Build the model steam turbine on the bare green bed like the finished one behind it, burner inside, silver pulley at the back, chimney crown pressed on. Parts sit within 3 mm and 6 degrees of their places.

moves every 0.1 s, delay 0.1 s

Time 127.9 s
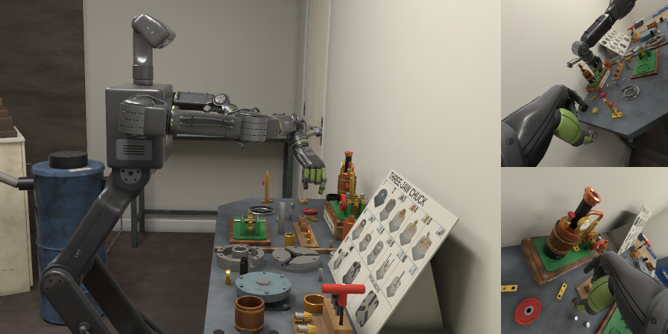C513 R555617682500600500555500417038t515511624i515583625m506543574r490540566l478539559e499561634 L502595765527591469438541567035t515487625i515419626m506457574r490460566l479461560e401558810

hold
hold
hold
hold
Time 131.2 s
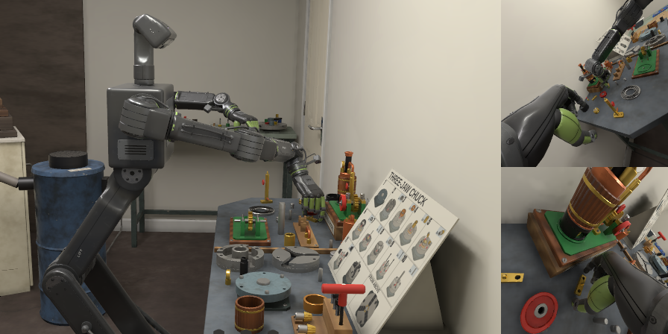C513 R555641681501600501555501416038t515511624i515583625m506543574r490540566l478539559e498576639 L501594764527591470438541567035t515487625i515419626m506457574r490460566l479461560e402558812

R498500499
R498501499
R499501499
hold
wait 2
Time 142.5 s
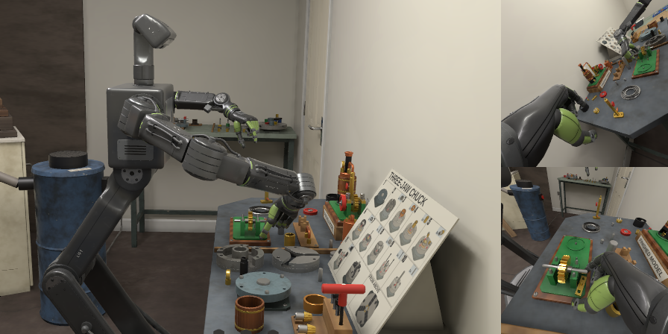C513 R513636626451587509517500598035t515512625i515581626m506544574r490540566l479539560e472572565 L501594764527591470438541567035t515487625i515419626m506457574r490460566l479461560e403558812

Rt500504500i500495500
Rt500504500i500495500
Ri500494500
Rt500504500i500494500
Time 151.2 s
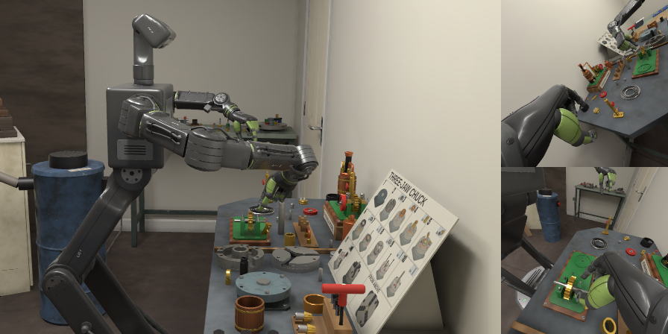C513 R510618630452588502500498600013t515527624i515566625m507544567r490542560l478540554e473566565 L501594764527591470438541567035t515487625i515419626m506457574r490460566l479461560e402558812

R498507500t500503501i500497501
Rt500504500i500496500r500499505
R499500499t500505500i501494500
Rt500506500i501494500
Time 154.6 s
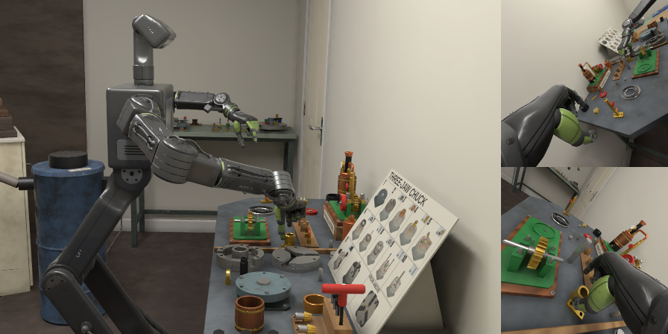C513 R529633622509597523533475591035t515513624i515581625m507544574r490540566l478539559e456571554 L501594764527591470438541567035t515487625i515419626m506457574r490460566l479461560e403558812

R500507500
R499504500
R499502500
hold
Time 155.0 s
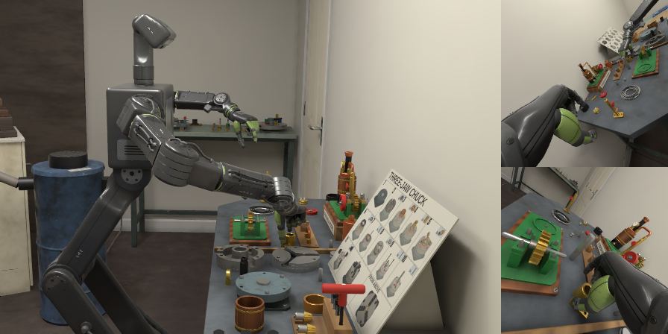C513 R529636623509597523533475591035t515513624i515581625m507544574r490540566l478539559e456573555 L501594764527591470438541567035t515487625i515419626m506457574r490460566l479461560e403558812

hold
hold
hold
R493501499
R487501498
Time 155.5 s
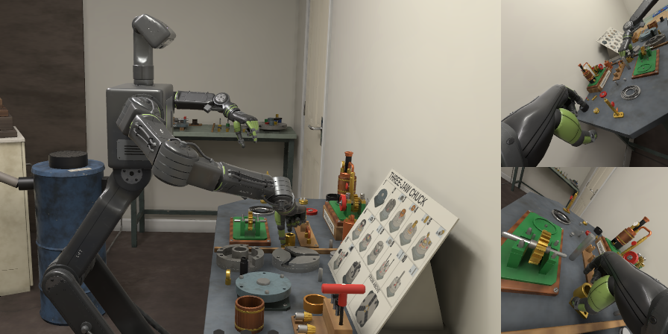C513 R529636623509597523533475591035t515513624i515581625m507544574r490540566l478539559e456573555 L501594764527591470438541567035t515487625i515419626m506457574r490460566l479461560e403558812

R483500497
R482500497
R482499496
R483499497
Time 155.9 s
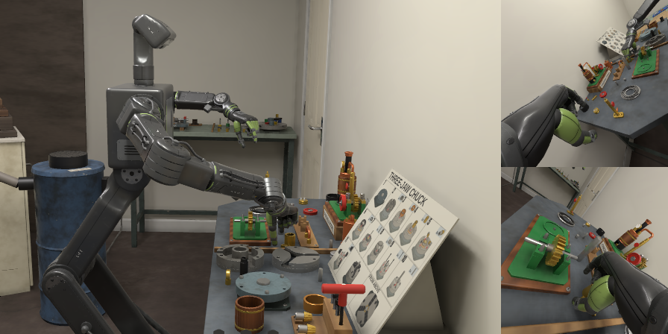C513 R522637621509597523533475591035t515513624i515581625m507544574r490540566l478539559e452571553 L501594764527591470438541567035t515487625i515419626m506457574r490460566l479461560e403558812

R486499498
R491497499
R495489499
R498482499
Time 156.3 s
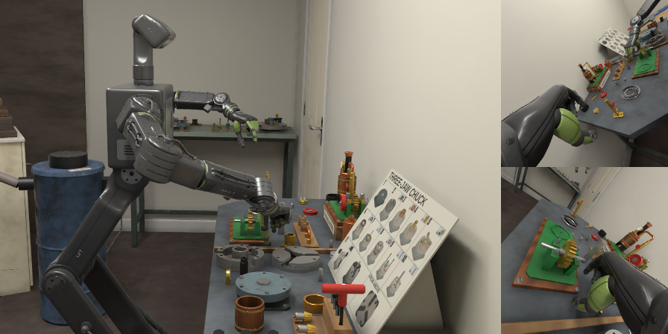C513 R517636621509597523533475591035t515513624i515581625m507544574r490540566l478539559e447570551 L501594764527591470438541567035t515487625i515419626m506457574r490460566l479461560e403558812

R500481500
R500486500
R499492500
R499497500
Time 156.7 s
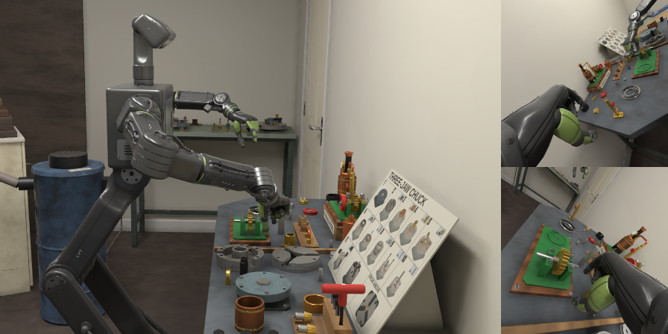C513 R517630620509597523533475591035t515513624i515581625m507544574r490540566l478539559e446567550 L501594764527591470438541567035t515487625i515419626m506457574r490460566l479461560e403558812

hold
hold
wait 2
R510500501
R521501502
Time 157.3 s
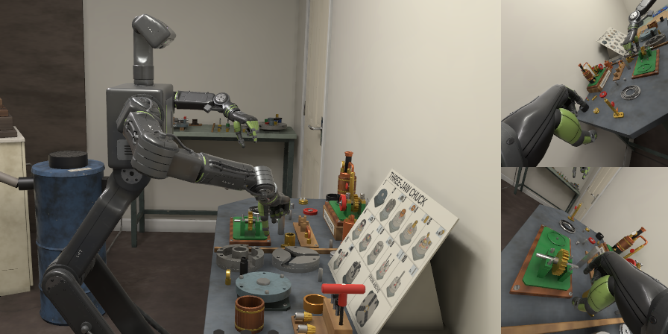C513 R517629620509597523533475591035t515513624i515581625m507544574r490540566l478539559e445567550 L501594764527591470438541567035t515487625i515419626m506457574r490460566l479461560e403558812

R527502503500499499500e523505509
R527505503
R518510502
R507515501499500500500
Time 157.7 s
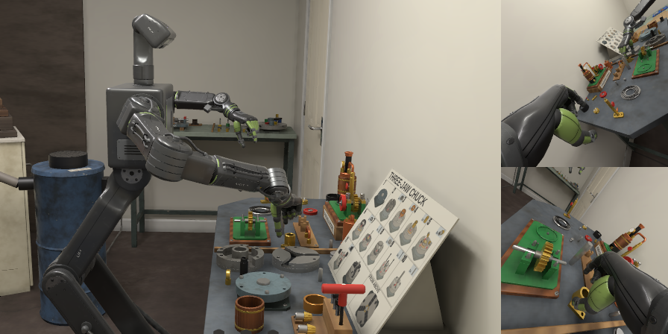C513 R527631622509597523532475591035t515513624i515581625m507544574r490540566l478539559e454570553 L501594764527591470438541567035t515487625i515419626m506457574r490460566l479461560e403558812

R500513500
R498508500
R499503499
hold
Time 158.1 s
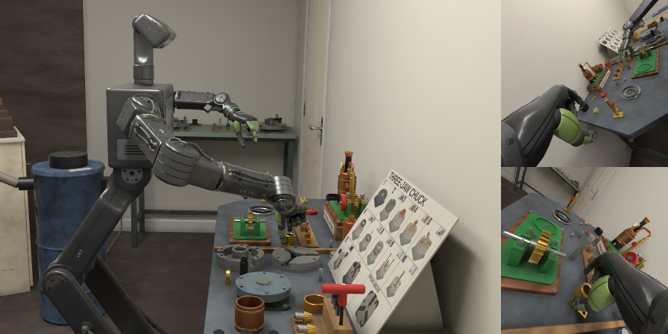C513 R529636622509597523532476591035t515513624i515581625m507544574r490540566l478539559e457573555 L501594764527591470438541567035t515487625i515419626m506457574r490460566l479461560e403558812

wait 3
R499501500
R499502500
R496502499
R494502499
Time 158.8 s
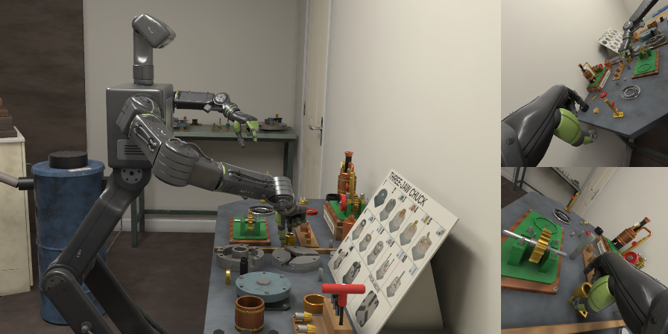C513 R529637622509597522532476591034t515513624i515581625m507544574r490540566l478539559e457573555 L501594764527591470438541567035t515487625i515419626m506457574r490460566l479461560e403558812

R493502499
R492502499
R493502499
R495501500t502498500
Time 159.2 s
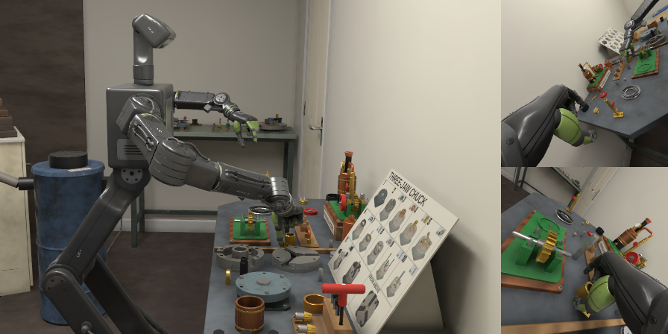C513 R527637621509597522532476592035t514513624i515581625m507544574r490540566l478539559e455572554 L501594764527591470438541567035t515487625i515419626m506457574r490460566l479461560e403558812

R497499500
Rt501500500
R499499500t500501500
hold
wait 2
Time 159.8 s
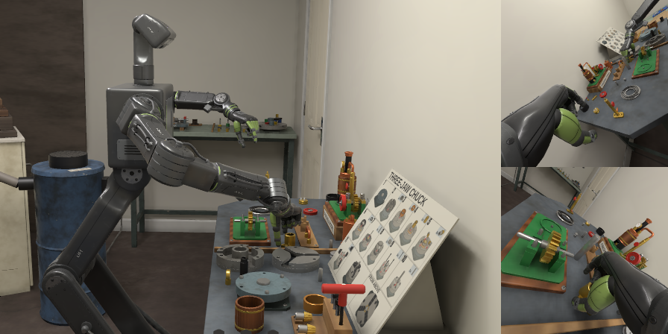C513 R526637622509597523532476591035t515513624i515581625m507544574r490540566l478539559e454572554 L501594764527591470438541567035t515487625i515419626m506457574r490460566l479461560e403558812

R499487500t499500500
R499477499500502500500
R500477498499510501500
R500484498498519502500
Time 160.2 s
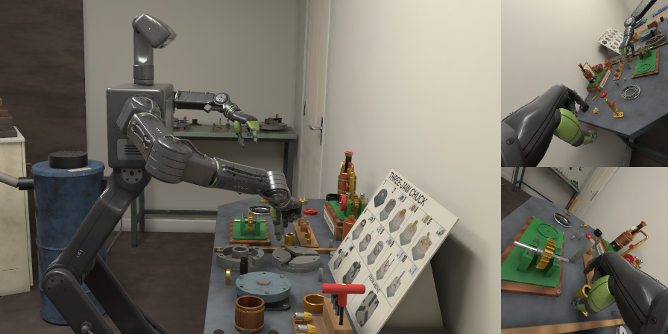C513 R526632621510597522535476591035t515513624i515581625m507544574r490540566l478539559e453570553 L501594764527591470438541567035t515487625i515419626m506457574r490460566l479461560e403558812

R501490497498524502500
R501495497499524502500
R501498498499523503500
R501498498498522503500
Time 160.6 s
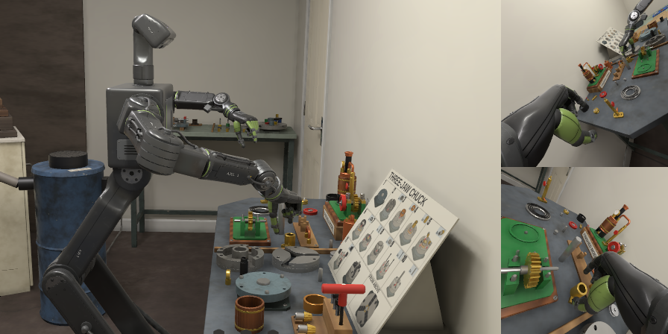C513 R526628620513598516564480574035t515513624i515581625m507544574r490540566l478539559e448565550 L501594764527591470438541567035t515487625i515419626m506457574r490460566l479461560e403558812

R501498498498522502500
R501499497498524502500e497509500
R502498496498527503500
R503497496498531503500
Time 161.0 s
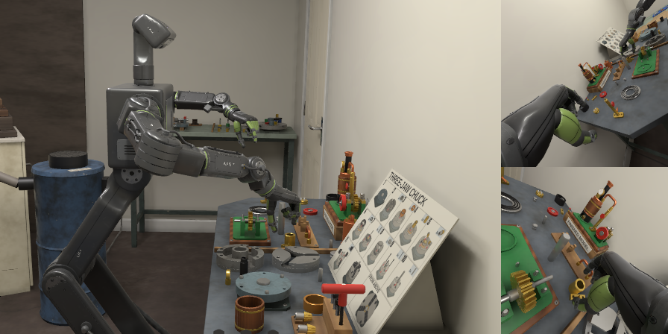C513 R527628619513599509585484550035t515513624i515581625m507544574r490540566l478539559e447566550 L501594764527591470438541567035t515487625i515419626m506457574r490460566l479461560e403558812

R504496496499532503500
R504497496500532504500
R504497496500532504500
R503498496500532504500
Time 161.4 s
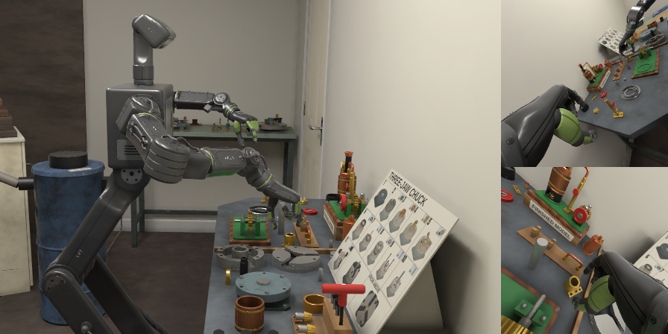C513 R529627617510599503599490505035t515513624i515581625m507544574r490540566l478539559e452570552 L501594764527591470438541567035t515487625i515419626m506457574r490460566l479461560e403558812

R503498496500532504500
R503498495501531504500
R503500495501529504500
R502505496500524504500
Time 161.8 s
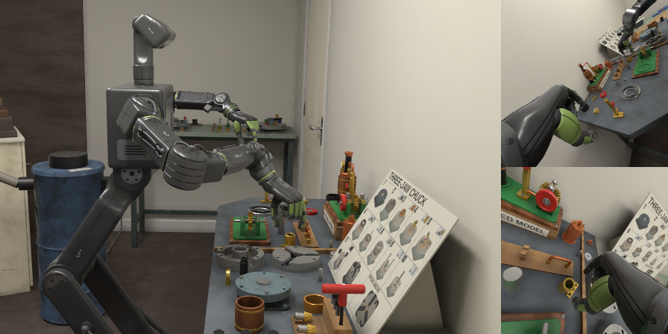C513 R530626615505600501592496460035t515513624i515581625m507544574r490540566l478539559e462576559 L501594764527591470438541567035t515487625i515419626m506457574r490460566l479461560e403558812

R501514498500516503500e514508512
R500519498500509501500
R499516498500504500500
R498510499
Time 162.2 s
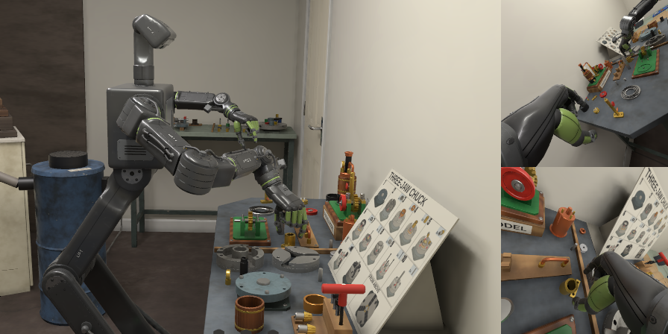C513 R531632615502600501581499441035t515513624i515581625m507544574r490540566l478539559e467580564 L501594764527591470438541567035t515487625i515419626m506457574r490460566l479461560e403558812

hold
hold
R500499500
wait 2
R499499499
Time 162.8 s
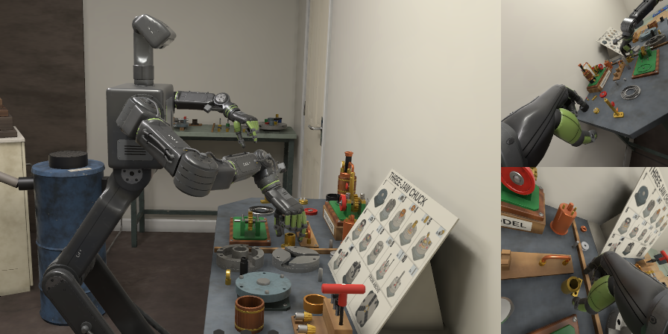C513 R531634615501600501581499441035t515513624i515581625m507544574r490540566l478539559e467581564 L501594764527591470438541567035t515487625i515419626m506457574r490460566l479461560e403558812

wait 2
R499505499
R499510499
R499512499
R499511499
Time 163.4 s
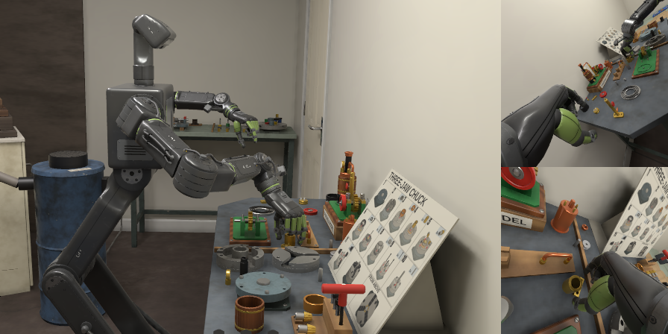C513 R531637615501600501581499441035t515513624i515581625m507544574r490540566l478539559e467582564 L501594764527591470438541567035t515487625i515419626m506457574r490460566l479461560e403558812

R497508499
R496504499
R495502499
R494501499
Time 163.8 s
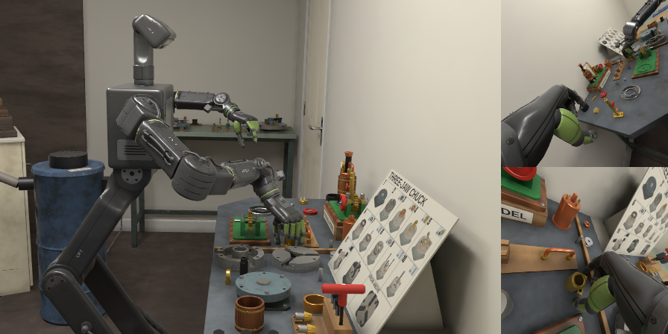C513 R530640614502600501581499441035t515513624i515581625m507544574r490540566l478539559e466583565 L501594764527591470438541567035t515487625i515419626m506457574r490460566l479461560e403558812

R495501499500499500500
R497502500
hold
Ri501500500
Rt501499500
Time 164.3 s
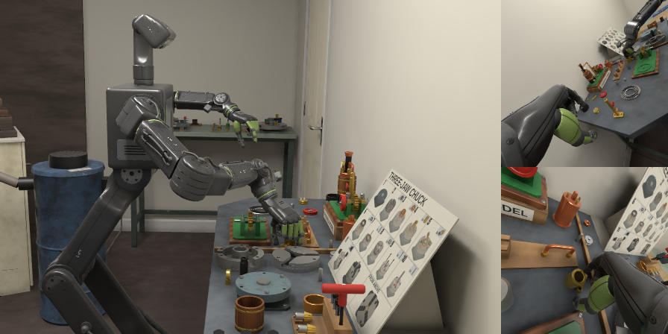C513 R529641614502600501581499442035t515513624i515581625m507544574r490540566l478539559e465583564 L501594764527591470438541567035t515487625i515419626m506457574r490460566l479461560e403558812

hold
Rt501498500
hold
Rt501498501
hold
R499502500500501500500t500504500i500495500
R500502499499503499500t500504500
R500502499499504498500i500495500
Rt501505500i500495500
R501502498499501499500i500495500
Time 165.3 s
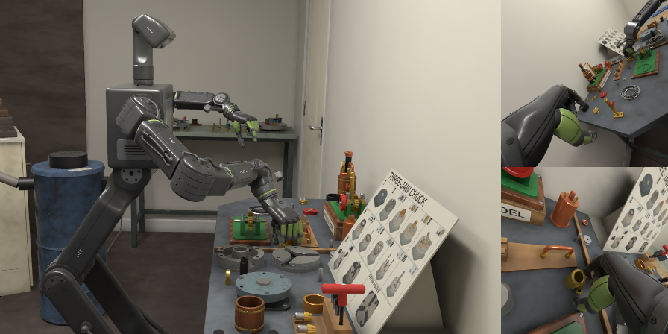C513 R529641615503600501579498439032t513513624i515576625m507544574r490540566l478539559e466584565 L501594764527591470438541567035t515487625i515419626m506457574r490460566l479461560e403558812

hold
Ri500495500
Rt502505500
Rt502505500i500495500
Ri500497500r500500499
Rt502509499i501494498m500500498r500500497l501500498
Rt502512499i501492498m500500497
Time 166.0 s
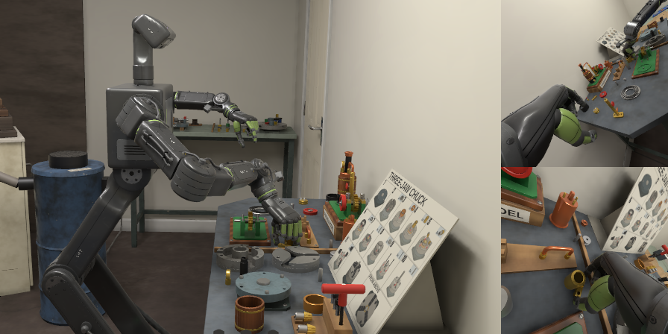C513 R529641614503600500579498439028t514514624i515570626m507544574r490540566l478539559e466584565 L501594764527591470438541567035t515487625i515419626m506457574r490460566l479461560e403558812

Rm500500497r500500497l501500497
Rt502513499i501492499m500500497r500500497
Rm500500497r500500497l500500498
Rm500500497r500500497l500500498
